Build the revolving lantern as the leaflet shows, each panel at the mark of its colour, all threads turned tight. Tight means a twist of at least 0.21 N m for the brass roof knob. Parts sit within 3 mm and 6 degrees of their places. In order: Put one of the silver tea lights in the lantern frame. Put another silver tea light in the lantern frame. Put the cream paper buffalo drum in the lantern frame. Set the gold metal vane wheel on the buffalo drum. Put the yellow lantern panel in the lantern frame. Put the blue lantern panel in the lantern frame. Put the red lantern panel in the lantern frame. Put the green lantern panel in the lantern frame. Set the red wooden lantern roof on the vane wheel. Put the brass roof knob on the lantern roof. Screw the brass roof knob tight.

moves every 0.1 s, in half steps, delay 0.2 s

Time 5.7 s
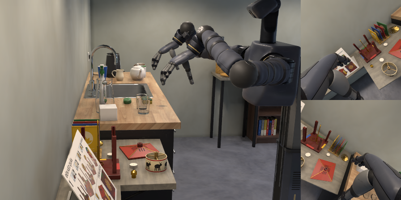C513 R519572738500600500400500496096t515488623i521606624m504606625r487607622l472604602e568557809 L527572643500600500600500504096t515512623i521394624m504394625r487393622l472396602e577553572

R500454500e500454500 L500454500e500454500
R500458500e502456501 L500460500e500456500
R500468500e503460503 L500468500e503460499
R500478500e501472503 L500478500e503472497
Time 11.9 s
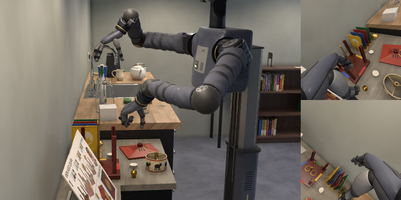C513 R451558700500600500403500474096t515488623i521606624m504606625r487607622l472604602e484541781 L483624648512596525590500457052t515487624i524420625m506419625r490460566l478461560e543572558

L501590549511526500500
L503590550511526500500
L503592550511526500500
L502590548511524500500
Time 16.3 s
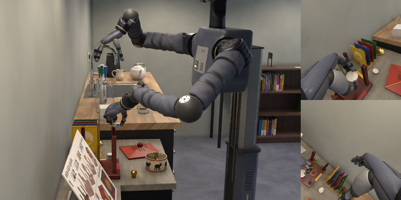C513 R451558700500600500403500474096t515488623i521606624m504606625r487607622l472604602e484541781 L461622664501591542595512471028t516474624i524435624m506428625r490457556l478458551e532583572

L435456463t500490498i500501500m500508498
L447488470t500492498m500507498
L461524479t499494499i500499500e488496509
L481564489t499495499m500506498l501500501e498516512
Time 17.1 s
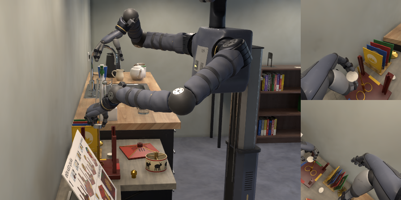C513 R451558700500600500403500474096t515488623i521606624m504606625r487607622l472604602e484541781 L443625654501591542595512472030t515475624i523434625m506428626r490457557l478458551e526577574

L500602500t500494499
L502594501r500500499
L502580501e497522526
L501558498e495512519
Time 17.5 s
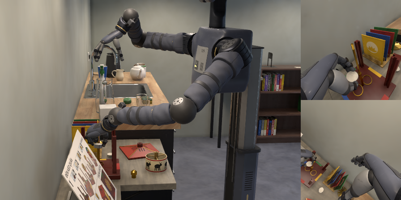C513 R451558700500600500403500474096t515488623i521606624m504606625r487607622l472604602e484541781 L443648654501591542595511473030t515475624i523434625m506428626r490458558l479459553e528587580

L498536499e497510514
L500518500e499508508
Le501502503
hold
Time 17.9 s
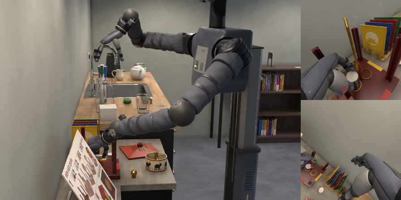C513 R451558700500600500403500474096t515488623i521606624m504606625r487607622l472604602e484541781 L443659654501591542596512473030t515475624i523434625m506428625r490458558l479459553e528591584

hold
hold
L501508498511500498500
L498518493521500495500
L498518493521500495500
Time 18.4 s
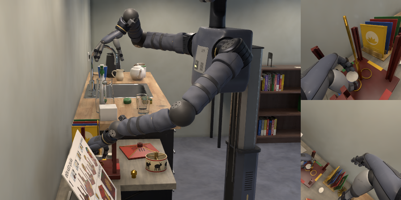C513 R451558700500600500403500474096t515488623i521606624m504606625r487607622l472604602e484541781 L443659654501591542596512473030t515475624i523434625m506428625r490458558l479459553e528591585

L499512496516500497500
L501522498509500499500
L500532500
L500534500
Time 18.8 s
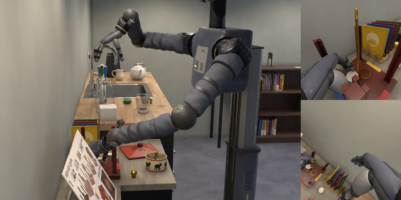C513 R451558700500600500403500474096t515488623i521606624m504606625r487607622l472604602e484541781 L443662654504584554596512474030t515475624i523434625m506428625r490458558l479459553e530595587

L500528500
L500522500
L500516500
L500512500
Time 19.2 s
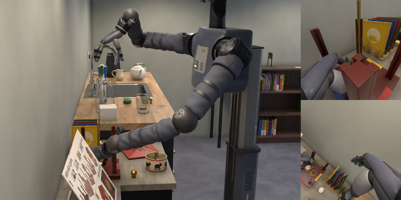C513 R451558700500600500403500474096t515488623i521606624m504606625r487607622l472604602e484541781 L443669654504583555596513475030t515475624i523434625m506428625r490458558l479459553e531600593

L500508500
hold
hold
hold
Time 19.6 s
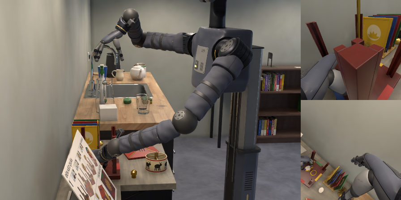C513 R451558700500600500403500474096t515488623i521606624m504606625r487607622l472604602e484541781 L443671654504583555596513475030t515475624i523434625m506428625r490458558l479459553e531602596

hold
Ri501500500r500492501l500499501
Ri502500500m501500500r500462496l502480507
Rm502500500r502437471l505448498
Ri502500500m502500500r502447450l507438471
Rr502475452l505460452
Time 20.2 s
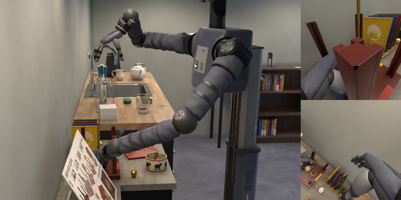C513 R451558700500600500403500474096t515488623i522605624m504606625r487592623l472599605e484541781 L443671654504583555596513475030t515475624i523434625m506428625r490458558l479459553e531602596

Rr501496474l502487464
Rl500500483
Rr500500498
R499512502497504501500t500508501i500489501m500492500r500500498l500501497 Lt500497499m500503499
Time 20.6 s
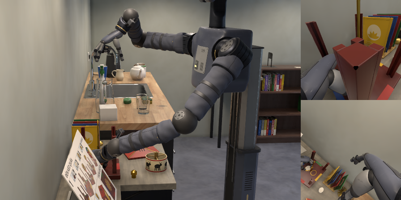C513 R451558700500600500403500474096t515488623i524605624m506606625r490540569l479538565e484541781 L443671654504583555596513475030t515475624i523434625m506428625r490458558l479459553e531602596

R499530504495510502500t500512501i500485501m500488500 Lt499500500m500501500
R498556506492518504500t500512501i500487500m500488500 Lt500502500i500498500m500499500
R497580508489524507500t500512500i500489500m500488500 Lt500503500i500497500m500497500
R498594510486528508500t500513500i500489500m500488500 Lt500504500i500495500m500496500
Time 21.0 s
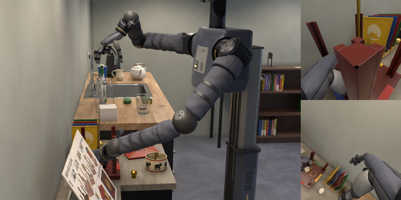C513 R451561701499600498403499478087t515495624i524595626m506599625r490540566l478539560e485542782 L443671654504583555596513475031t515476624i523434625m506427626r490458558l479459553e531602596

R498598510486530510500t500511500i500495500m500488500 Lt500506500i500493500m500495500r500500502l500500502
R500600506486532510500t500505500i500496500m500495500 L500490500t500504500m500499500r500500503l500501504
R502600507486532510500t500499500i500499500m501500500e515548505 L500470500i500496501r500500504
R502598505484532509500t500505500i500495500m500498500r500500499l501500499e514546503 L499442497r500500503l500500503e492464452
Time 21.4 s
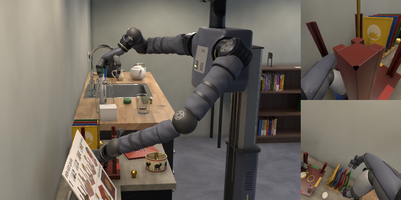C513 R450580702492599490400492498058t515510624i524582625m506584625r490540566l478539560e489552786 L443671654504583555596513475040t515480625i523428625m506423626r490458558l478459553e531602596

R502598505484532509500t500502500i500499500m500498500r500501500l501500500e513548498 L501418498l500500502e487446438
R504600506486530508500t500506500i500497500m500496500l501500499 L503402499r500500502e485436435
R504600506486530508500t500499500i500501500m500499500r500500501l500500501 L502396501r500500502l500500501e485434441
R504600506486532510500t500499500 L504394495498500499500l501500501
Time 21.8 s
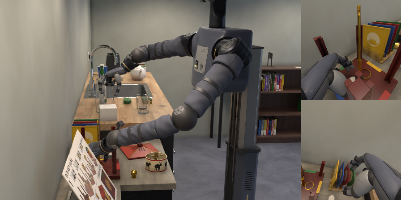C513 R450601703483597481404487523051t515514624i524579625m506581625r490540566l479539559e492562787 L443660654503583555596513475044t515483624i523424626m506423626r490458562l478460557e530595587

R507600505486532510500m500501500 L510396484492500499500r500501501
R508600503486532510500 L519406464485500499500r500501501
R508598503486532510500l500500499e514558473 L530426441484498498500l500501501
R510598502486532510500e515556469 L540448421484498498500r500501501
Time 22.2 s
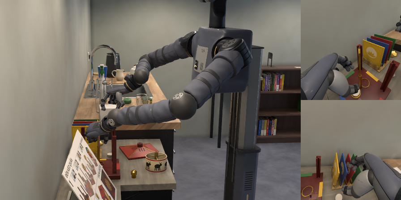C513 R450623704472593477412485546051t515514624i524580625m506580625r490540566l479539560e495575784 L444638652503585552596512474044t515483624i523424626m506423626r490458564l479460559e528580574

R508598501486532510500e521560467 L544466410484500498500
R510600502485532507500e524562464 L546480408484500498500
R510600502485532507500e525560460 L546492408484500498500
R510594502486530508500e534560459 L545498406484500498500
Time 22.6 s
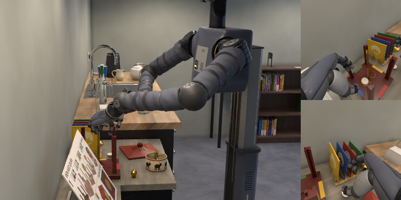C513 R452644705460588475427485567052t515513624i524580625m506580625r490540566l478539559e499588777 L452626636503591541596509474044t515483624i523424626m506423626r490460566l478461559e536569561

R509584499488526509500e546564461 L545504406484500498500
R507566498491520507500e550558469 L547510406483500500500
R506546500492514504500e544544478 L547516406481500499500
R502526501495508502500e530524488 L544518414484498498500
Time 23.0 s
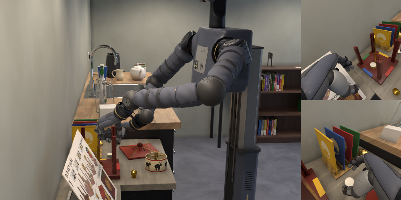C513 R453664705449583476444489582052t515513624i524580625m506580625r490540566l478539559e506602769 L461625615503596529596505474044t515483624i523424626m506423626r490460566l478461559e549563552

L538520425485498499500
R499502502500502500500 L530520441487500500500
L519518460492500499500
L508512479496500499500
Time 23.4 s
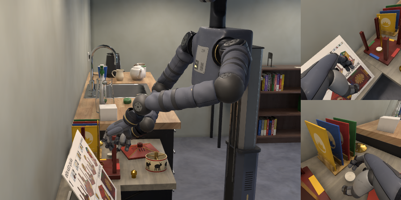C513 R454671705446581477450492586052t515513624i524580625m506580625r490540566l478539559e513608766 L471629596503598518597502475044t515483624i523424626m506423626r490460566l478461559e561559547

L503506492498500499500
hold
hold
hold
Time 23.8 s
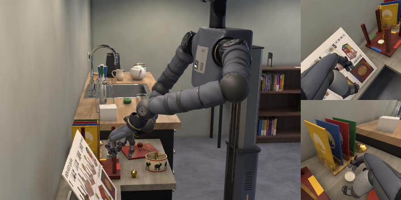C513 R454671705446581477451492586052t515513624i524580625m506580625r490540566l478539559e513608765 L474632590504599514597500474044t515483624i523424626m506423626r490460566l478461559e564559546

R491508507e510506502
R484516515e518510502
R486516514e514506503
R490512509
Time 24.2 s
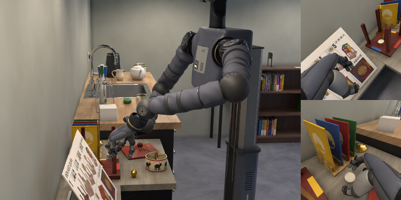C513 R452672706446581477451491586052t515513624i524580625m506580625r490540566l478539559e514608766 L474632590504599514597500474044t515483624i523424626m506423626r490460566l478461559e564559546

R494514504
R497518501t500504500i500496500m500496500
R500516500t500512500i500488500m500488500
R502512501t500505500i500498500m500498500r500500499
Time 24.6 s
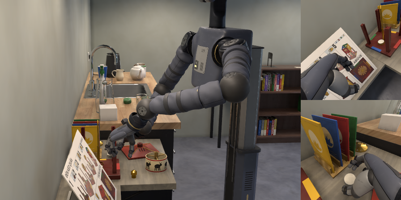C513 R451675708446581477450492586051t515513624i524580625m506580625r490540566l478539559e515609766 L474632590503599513597500474044t515483624i523424626m506423626r490460566l478461559e564559546

Ri500498500m500498500
Rt500504500i500496500m500496500
Rt500504500i500494500
Rt500505500
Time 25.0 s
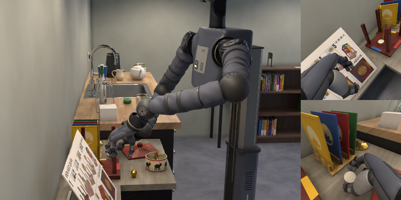C513 R451677708446581477450491586039t515520625i524574626m506575626r490540566l478539559e516610765 L474632590504599514597500474044t515483624i523424626m506423626r490460566l478461559e564559546

Rt500505499m500497499
Rt501511498i499496499m500495498r500500497l501500498
Rt501513496i499495498m500493497
Rt500510498i499497499r500500497l501501497
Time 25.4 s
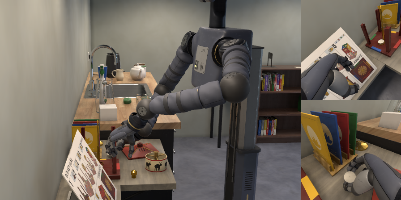C513 R451677708446581477450491586032t515523625i524568626m506572626r490540566l478539559e516610765 L474632590504599514597500474044t515483624i523424626m506423626r490460566l478461559e564559546

R500496500t500509498i500498500m500490497r500500497
R500478500t499510498i500498500m499488497l501500498
R500456500t499511498r500500497l500500498
R499432502502498501500t499510498m500491498l500500498e489480526
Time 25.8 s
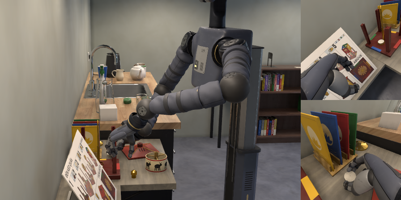C513 R451677708446581477450492586028t516525624i523564624m507572626r490540562l479540556e516610765 L474632590504599514597500474044t515483624i523424626m506423626r490460566l478461559e564559546

R498416499502494501500t499509498i500501500m500492498r500501497l500500498e483474534
R498414499500482500500t499507499i500502501m500493498l500501498e484464545
R498420499500470500500t499505499i500503501m500494498e486454557
R495422496499464502500t499504499i500501500r499502499e486448557
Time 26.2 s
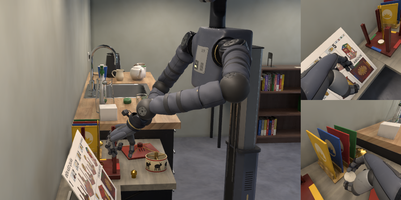C513 R451661707447581476447491584028t515525624i523564624m506572626r490540559l479540553e514606770 L474632590504599514597500474044t515483624i523424626m506423626r490460566l478461559e564559546

R495424490499462502500t499503499r499501500e485448552
R493426485500462500500m500495499r500501502l500500501
R492428480500462500500t500505499m500494498r500500502l500500502
R489428472500464500500t500509499i500499500m500493498r500500501l500500501
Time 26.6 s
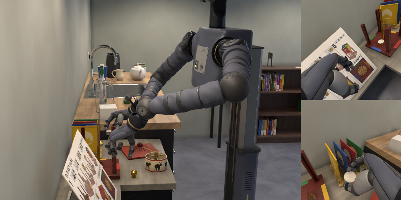C513 R450645706455581462427490568030t515523624i523565625m506571626r490542558l478541552e511596781 L474632590504599513597500474044t515483624i523424626m506423626r490460566l478461559e564559546

R489432466499464502500t500510498i500498499r500501498l500500499
R488438457499462502500t500510498i500498500m500492498e476460513
R486444452500462500500t500509498m500493498r500501498l500501498e473464505
R482454444500464500500t500507499r500500498e470474493
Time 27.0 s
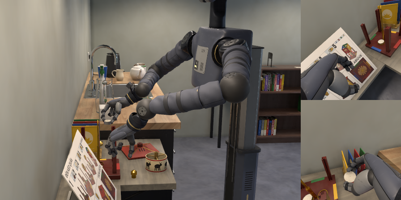C513 R448630699466581452411490545028t515524624i523564624m506571626r490542558l478541553e507587788 L474632590504599514597500474044t515483624i523424626m506423626r490460566l478461559e564559546

R480464437500464500500t500506499i500501500m500493498r500500499e468482484
R480478431500462500500t499505499m500494498l501500500e467488475
R479492429500462500500t499504499i500502500r500500501l501499501e467494469
R480516433499464502500m500495498r500499502l501499502e470500466
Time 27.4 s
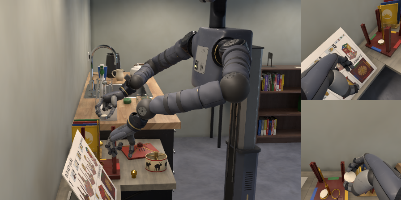C513 R445621686481581444402490519029t515524624i523564625m506572626r490543556l478542551e501581786 L474632590503599513597500474044t515483624i523424626m506423626r490460566l478461559e564559546

R481536440499464502500t500505499r500499503
R486554457500462500500t500508499m500494498
R491568473500466500500t501510498i500498500m500493498r500500499
R495586490500478500500t501510498m500492498r500501498l500501499
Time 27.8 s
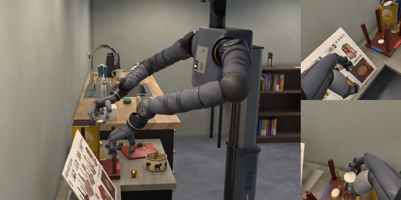C513 R442625672496581441401489492030t515523624i523565625m506571626r490542559l479541553e494580779 L474632590503599513597500474044t515483624i523424626m506423626r490460566l478461559e564559546

R499596497l500501498
R501594503t500508499m499493498r500501498
R502582501t499507499i500501500
R502562501t499506499e513530483
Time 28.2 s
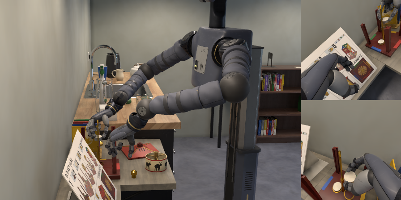C513 R441644669505581441403489478028t515524624i523564625m507572626r490543557l478542552e494585774 L474632590504599513597500474044t515483624i523424626m506423626r490460566l478461559e564559546

R500540500t499505499m500494498r500500501l500499501
R500518500t499504499i500501500r500499502
Rt499503499i500501500l501499502
Rt499504499r500499502
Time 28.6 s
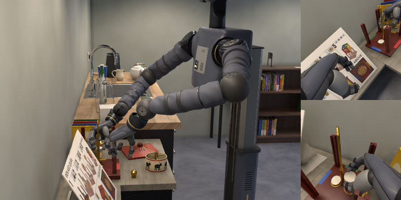C513 R441656669504581441403489478029t515524624i523565625m506572626r490543557l478541552e496592770 L474632590504599514597500474044t515483624i523424626m506423626r490460566l478461559e564559546

Rt500507499m500494498
Rt500510498i500498500m500493498r499500500
Rt501512498m500492498r499501498l500501499
R500502500t500511498l500501498
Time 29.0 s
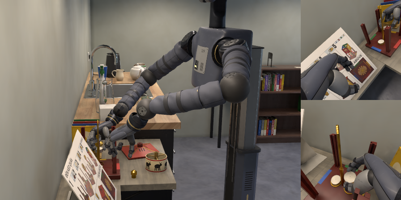C513 R441656669504581441403489478030t515523624i523565625m506571625r490542559l479540553e497592770 L474632590503599514597500474044t515483624i523424626m506423626r490460566l478461559e564559546

R500512500t500509499m500493498r500501498
R498522499t499506499r500501498
R499528497t499505499i500501500m500494498r500500499
R501530498t499504499i500502500r500500501l500500501
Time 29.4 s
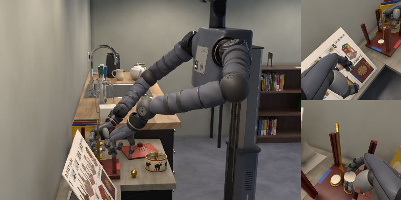C513 R441657669504581441403489478028t515524625i523563625m506572626r490543557l478541552e497593770 L474632590503599514597500474044t515483624i523424626m506423626r490460566l478461559e564559546

R500536500t499503499i500503500m500495498r500499502l500499502
R500538500m500496499r500499503l501499503
R499536502t500505499m500495499r500499503
R500528500t501510498i500498500m500494498r500500501
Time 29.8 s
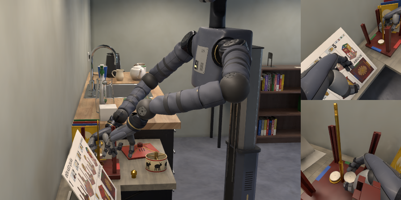C513 R441664669504581441403489478031t514523624i523566625m506571625r490542558l478541553e499596767 L474632590504599514597500474044t515483624i523424626m506423626r490460566l478461559e564559546

R502522501t501512498i500496500m500492498r500501498l500501499
R502516501l500500498
R500510500t500510498r500501497l500500498
R500508500t499508499i500501500m500493498l500501498
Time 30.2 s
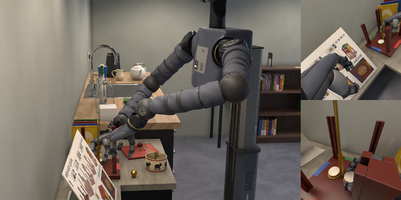C513 R441670669504581441403489478028t515524624i523564625m506572626r490542559l479541554e501600764 L474632590504599514597500474044t515483624i523424626m506423626r490460566l478461559e564559546

Rt499506499i500502500m500494498l500501499
Rt499504499m500494498
Rt499503499i500503500m500495498r500499502l501499502
Rm500496499r500499503
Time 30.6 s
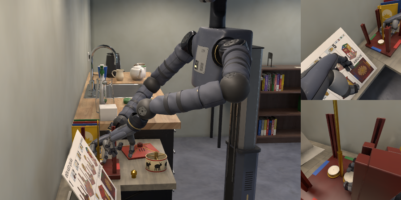C513 R441671669504581441403489478029t515524625i523564625m506571626r490543557l478542552e501601763 L474632590503599513597500474044t515483624i523424626m506423626r490460566l478461559e564559546

Rt500503499i500501500m500497499r500499502
Rt500501500i500499500m500499500r500500499l500500499
Rt500499500i500499500m500501500
Rt500498500i500501500m500502500
Rt500497500i500503500m500503500r500501499l500501499
Rt500496500i500505500m500504500
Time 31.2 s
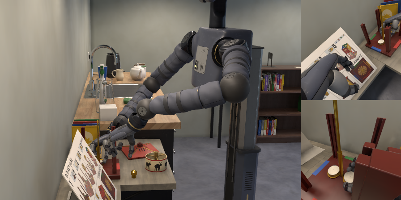C513 R441671669504581441403489478032t515522624i523565625m506572626r490542558l478541552e501601763 L474632590504599514597500474044t515483624i523424626m506423626r490460566l478461559e564559546

Rt500496500i500508501r500500502l500499503
Ri500507501r500500504l500499503
Rt500499500r500499504
Ri500502500r499500504l501498503
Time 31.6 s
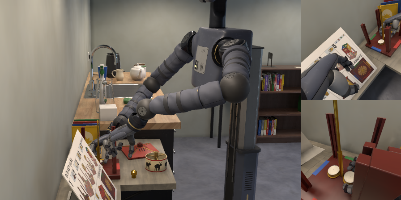C513 R441672669504581441403489478042t515518624i523572625m506576626r490542559l478541553e501601763 L474632590504599514597500474044t515483624i523424626m506423626r490460566l478461559e564559546

R500496500r500500502l501498503
R500482500i500501500r500500502l501499503
R500460500r500500502
R500434500l500500502
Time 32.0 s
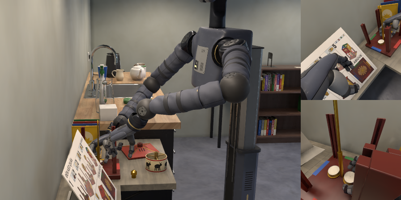C513 R441671669504581441403489478044t515517624i523576625m506576626r490542563l479539557e501601763 L474632590504599514597500474044t515483624i523424626m506423626r490460566l478461559e564559546

R500414500r500499501e471448534
R500402500r500499501
R500398500t500504500i500496500m500495500r500499501
R500398500t500505500i500495500m500494500r500499501
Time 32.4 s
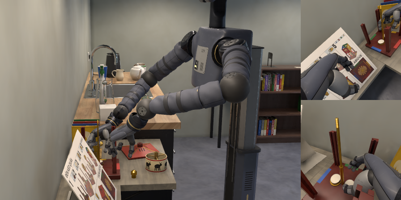C513 R441656669504581441403489479044t515517624i523576625m506576626r490541565l479539559e498594769 L474632590503599514597500474044t515483624i523424626m506423626r490460566l478461559e564559546

R500396500500498500500t500505500i500495500
R500396500500494500500t501500500i500499500m500499500
R504398499502490501500t501505499i500497499m500497499r500500499e473428520
R519406501506484500500t500502500i500499500m500499500r500500501
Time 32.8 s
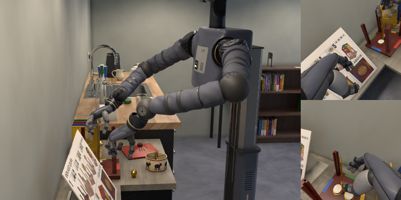C513 R441633669504581441403489478034t515522624i523571625m506571626r490540566l479539559e493582775 L474632590504599514597500474044t515483624i523424626m506423626r490460566l478461559e564559546

R539420504508478501500t500504500i500498500m500497499r500500499
R564452504508474503500t500508499i500496500m500496499r500500497l501501498
R585482508508474503500t500499500i501500500m500501500r500500501l500501500
R595510509510474502500i500501500r500500501l500500501
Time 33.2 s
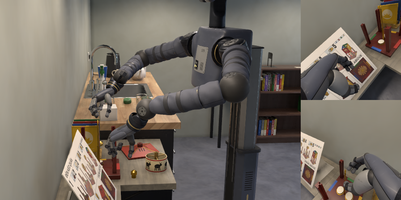C513 R447615670510584446407489465029t515525624i523569625m506569625r490540566l479539559e488567780 L474632590504599514597500474044t515483624i523424626m506423626r490460566l478461559e564559546

R593528508510472502500
R592542506510472502500i500501500e509502512
R587550506508472501500e508506507
R585554506508472503500e508512503
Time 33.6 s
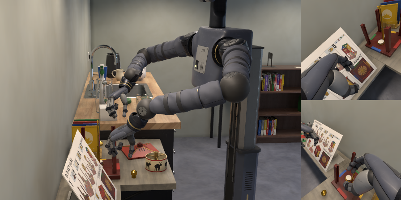C513 R467618672519587455416491447031t515524624i524569625m506570625r490540566l478539560e491565785 L474632590503599514597500474044t515483624i523424626m506423626r490460566l478461559e564559546

R583558507509472503500e507520498
R581562506510472502500e505524493
R579566505510472502500e502526488
R575570504509472503500e499528485
